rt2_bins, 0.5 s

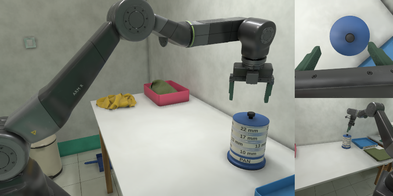R 704 -365 258, 23 8 -97, 33 -94 0, 99. Base. Camera -54 -565 520, 71 62 -33, 64 -76 -5

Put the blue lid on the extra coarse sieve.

0 90 148 149 128 128 128 1 128 128 128
